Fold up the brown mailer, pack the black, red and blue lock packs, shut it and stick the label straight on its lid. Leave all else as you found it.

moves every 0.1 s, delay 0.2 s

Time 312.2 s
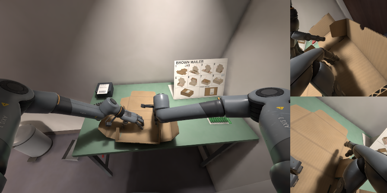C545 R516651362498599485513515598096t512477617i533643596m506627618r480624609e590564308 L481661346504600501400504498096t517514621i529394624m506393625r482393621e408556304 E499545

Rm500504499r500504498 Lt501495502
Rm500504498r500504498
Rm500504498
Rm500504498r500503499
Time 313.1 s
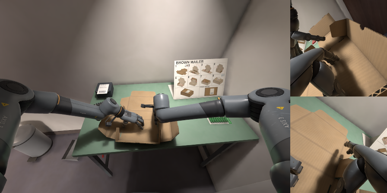C545 R516651362498599485513515598096t512476617i533643596m506639614r479635604e590564308 L481661346505600501400505498096t517513622i529394624m506393625r482393621e408556304 E499545

R500480505r500503497 Lt501494502
R500471505r500503498
R501467504r500502498e504479500 Lm500497500
R501478503r500502499
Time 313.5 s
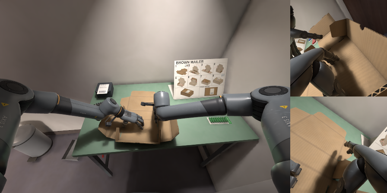C545 R516646362498599485513515598096t512476617i533643596m506640613r479639601e591562308 L481661346505600501400505498096t517513622i529394624m506393625r482393621e408556304 E499545

Rr500502498
Rr500502498
Rr500502498
R500502502
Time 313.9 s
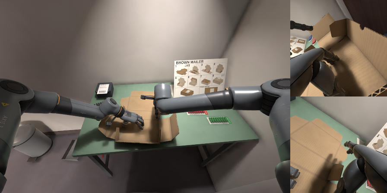C545 R517636363498599485513515598096t512476617i533643596m506640613r478642599e593556307 L481661346504600501400504498096t517512622i529394624m506393625r482393621e408556305 E499545

hold
Ri500499502 Lt501495501
Rt501502501i499491510m500495503r500498503
Rt503506503i498481518m500487507r501489511
Rt505509505i497473521m500475510r502482515
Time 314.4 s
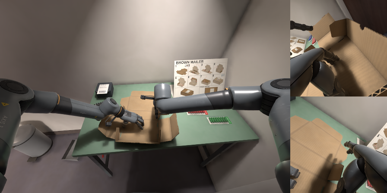C545 R516636363498599485513515598096t512476617i533643597m506640613r478644597e592556307 L481661346504600501400504498096t517512622i529394624m506393624r482393621e408556304 E499545

Rt504509504i497475516m500478508r503474518 Lt501494502m500498501
Ri498482509m500485504r502476513
Ri499490504m500491501r502481508 Lt501493503
Rr501490503
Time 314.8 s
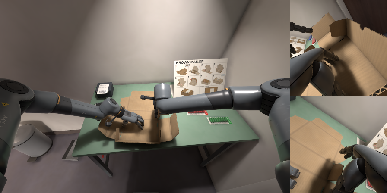C545 R516637363498599485513515598096t516484621i530616619m506616623r480625613e592556307 L481661346504600501400504498096t517513621i529394624m506393624r482393621e408556304 E499545

Lt501492502
Lt501493502
hold
Lm500498500
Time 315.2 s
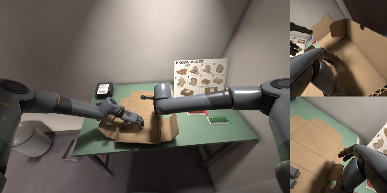C545 R516637363498599485513515598096t517487622i529606623m506608624r482607621e592556307 L481661346504600501400504498096t517512622i529394624m506393625r482393621e408556304 E499545

hold
R502502503t500511502i499490502m500494500r501494500
R505502505498498500500
R507502506497497500500t500509501i499492501m500494500r501494500 Lm500498501
R507501506497496500500t500505500i500495500m500494500r501494500 Lt502492502
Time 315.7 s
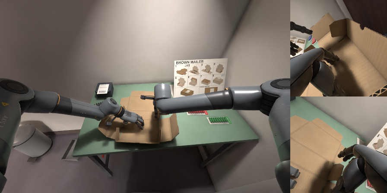C545 R517637363498599485513515598096t517490622i529603624m506606624r482605621e593556307 L481662346504600501400504498096t517513622i529394624m506393624r482393621e408556304 E499545

R507502505497496500500t500504500i500496500m500494500r501494500
R507502505497497500500t500505500i500496500m500494500r501494500
R506502505497497500500t500505500i500496500m500495500r501494500
R507502506497496500500t500505500i500496500m500495500r501494500 Lm500499501
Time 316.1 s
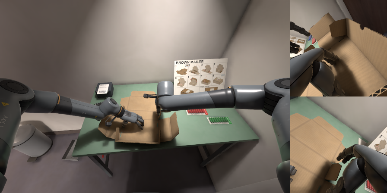C545 R520637364499598481507519598078t517500624i528593625m506597624r483597621e594555307 L481661346504600501400504498096t517513622i529394624m506392624r482393621e408556304 E499545

R507502506497496500500t500505500i500496500m500495500r501494500 Lt501491502
R507502505497497500500t500504500i500496500m500495500r501494500
R507502505497497500500t500504500i500496500m500495500r500495500
R507502506497497500500t500504500i500496500m500495500r500495500 Lt502490503
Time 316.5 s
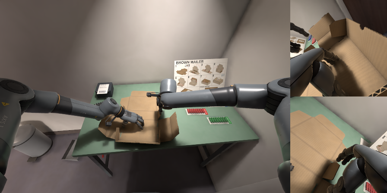C545 R522637365501597476502524597067t517506624i527588625m506591624r484589621e595554306 L481661346504600501400504498096t517513622i529394624m506392624r482393621e408556305 E499545

R507502506496496500500t500504500i500495500m500495500r500495500
R507502505496496500500t500504500i500495500m500495500r500495500 Lt501492502m500499502
R507502505497497500500t500504500i500495500m500495500r500495500 Lt501493501
R507502506497497500500t500504500i500495500m500495500r500495500 Lt501494501m500500502
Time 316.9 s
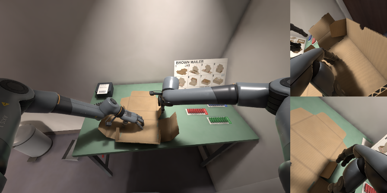C545 R525637367502596472497528596056t517511624i527583625m506585624r484582621e595553306 L481661346504600501400504498096t517512622i529394624m506392624r482393621e408556305 E499545

R507502506497497500500t500504500i500495500m500495500r500495500 Lt501495501
R507503505497496500500t500504500i500495500m500495500r500495500 Lt501496500m500500501
R507503505497496500500t500504500i499495500m500495500r500495500
R507502506497497500500t500504500i499495500m500495500r500495500
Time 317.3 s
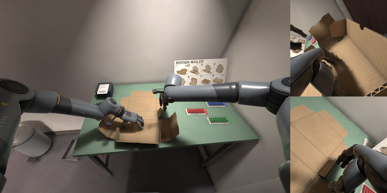C545 R528637368504595468493532594045t517516624i526577625m506578624r485576621e595553306 L481661346504600501400504498096t517512622i529394624m506392625r482393621e408556304 E499545

R507502506497497500500t500504500i499495500m500495500r500495500 Lt501495501m500501500
R507502506497496500500t500504500i499494500m500495500r500496500
R507502505497496500500t500504500i499494500m500495500r500496500
R507502505497497500500t500505500i499494500m500495500r500496500 Lt501494502
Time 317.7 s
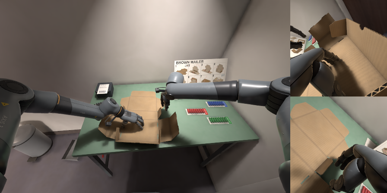C545 R531637369506593464487536592034t517520624i526570625m506572624r485570621e595553306 L481661346504600501400504498096t517513621i529394624m506392625r482393621e408556304 E499545

R507502505497497500500t500505500i499494500m500495500r500496500
R506503505497496500500t500505500i499494500m500495500r500496500
R505503505497497500500t500505500i499494500m500495500r500496500 Lm500500502
R503502503t500505500i499494500m500495500r500496500
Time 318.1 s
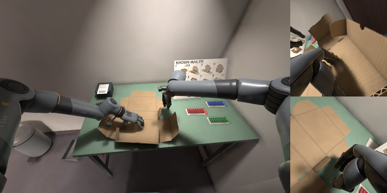C545 R534637370508592461482540590022t517526624i525563625m506566624r486565621e595553306 L481661346504600501400504498096t517514621i529394624m506393624r482393621e408556305 E499545

Rt500505500i499493500m500495500r500496500
Rt500505500i499494499m500495500r500495500 Lt500494501
Rt500505500m500495500r500495500 Lt500495501
R501502503t500505500m500495500r500495500
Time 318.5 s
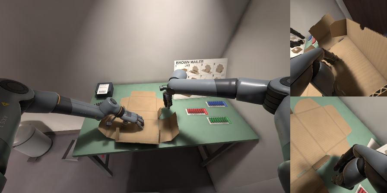C545 R535638371509591459480542588009t517532624i524555625m506559625r486560621e594553306 L481661346504600501400504498096t517513621i529394624m506393625r482393621e408556304 E499545

Rt500505500m500495500r500495500
Rt500505500
Rt500502499m500499500
Rt500508497i500495499m500498499r500499500
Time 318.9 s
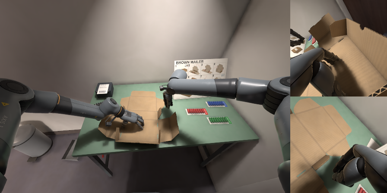C545 R535638371509591459480542589000t517537624i524551624m506553625r487554621e594553306 L481661346504600501400504498096t517513621i529394624m506393625r482393621e408556304 E499545

R500503502t502518493i499490496m500495497 Lm500501501
R499511502t502521492i499487495m500494497e496501503
R498520503t502512496i499492497m500497499
R497523503t501502499i500497499m500500501
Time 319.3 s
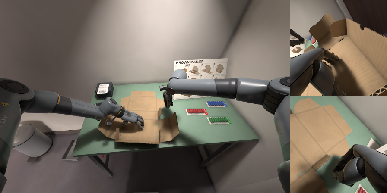C545 R535638371509591459480542589000t516541623i524551625m506550624r487552621e594553306 L481661346504600501400504498096t517513621i529394624m506393625r482393621e408556304 E499545

R497525502t501500499i500498499
R496525502i500499499
R496523503
R490510502m500500499
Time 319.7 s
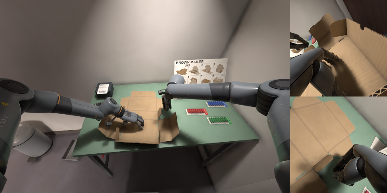C545 R534647371509591459480542588000t516541623i524551625m506551625r487552621e591557308 L481661346504600501400504498096t517513621i529394624m506393624r482393621e408556304 E499545

R483496503t500502500
R477492504
R476495504i500498500
R475501504e481500509
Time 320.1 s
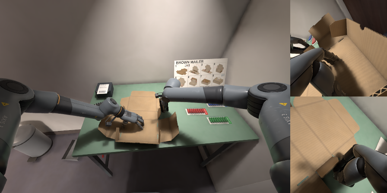C545 R529650371509591459480542588000t516540622i524552624m506550624r487552621e588560309 L481661346504600501400504498096t517513621i529394624m506393624r482393621e408556304 E499545

R475506504 Le502509501
R475512503t501503499
R477517503500500500500i500498499
R482521503
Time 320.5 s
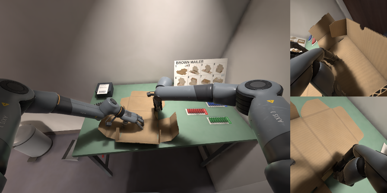C545 R518650372509591459480542588000t516540623i524552625m506551624r487552621e580561313 L481661346504600501400504498096t517513621i529394624m506393624r482393621e407556304 E499545

R487523503i500498499
R493517502
R498508502
R505496501
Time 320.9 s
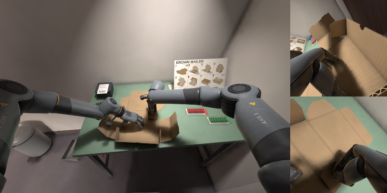C545 R510657372509591459480542588000t516541623i524552625m506551624r487552621e572567314 L481661346504600501400504498096t517513621i529394624m506393624r482393621e407556304 E499545

R511485501t500503499
R518479502e518482498 Lm500502502
R523481501
R527488501
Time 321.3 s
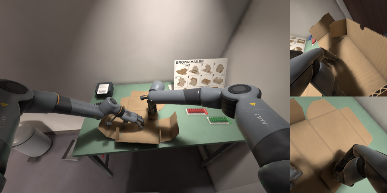C545 R511655372509591459480542589000t516540623i524551625m506551624r487552621e574565314 L481661346504600501400504498096t517513621i529394624m506393624r482393621e407556304 E499545

R529495501
R528502501
R526504501
R521491501
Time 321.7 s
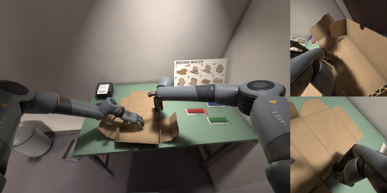C545 R522649372509591459480542589000t516540623i524551625m506551624r487552621e584560311 L481662346504600501400504498096t517513621i529394624m506393625r482393621e407557304 E499545

R514474501e513482495
R507460503e511475495
R503456503e507475496 Lt501495501m500502501
R501470503e505486497
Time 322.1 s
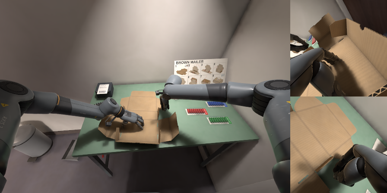C545 R531644371509591459480542589000t516540623i524551625m506551624r487552621e591556308 L481661346504600501400504498096t517513621i529394624m506393625r482393621e407556304 E499545

R500490502e500495500
Re500499500
hold
Rt501503499
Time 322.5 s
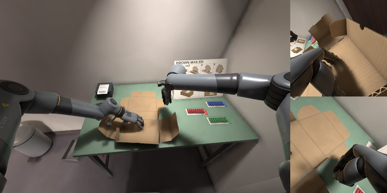C545 R532630371509591459480542589000t516540623i524551625m506551624r487552621e593549307 L481662346504600501400504498096t517513621i529394624m506393624r482393621e407556304 E499545

Lt500495501
Lm500503502
Rt500497501i500503501m500504501r500504500
Rt498486501i501506501m500506500r499506500
Rt497479502m500506500
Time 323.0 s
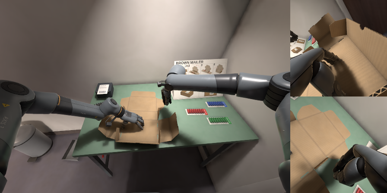C545 R532631371509591459480542589000t516541623i524552625m506551624r487552621e593550307 L481662346504600501400504498096t517513621i529394624m506393624r482393621e408557304 E499545

Rt495471502i501513503m500510503r499512504
Rt495470500i501513503m500512505r499512504
Rt495471497i501513502m500512504r499512503
Rt496475494i501508500m500513503r499513502
